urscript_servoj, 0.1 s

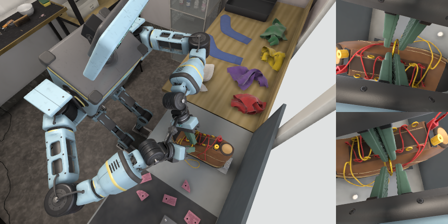R joints 115 45 -80 111 72 -49 -33, 585 -76 153, 46 60 -66, 81 1 59, 16. L joints 131 15 -93 101 62 -73 -2, 580 -42 160, 57 -22 -79, -81 0 -58, 3. Torso joints 308. Base. Camera 652 -301 876, -29 40 -87, 84 54 -4
servoj([2.0076, 0.7823, -1.3931, 1.9396, 1.2635, -0.8491, -0.5742]) # right
rq_move(219) # right
servoj([2.2867, 0.2560, -1.6221, 1.7544, 1.0771, -1.2740, -0.0367]) # left
rq_move(248) # left
set_torso([0.308])
set_base([0.000, 0.000, 0.0000])

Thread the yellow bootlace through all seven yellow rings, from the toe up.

rq_move(255) # right
rq_move(255) # left
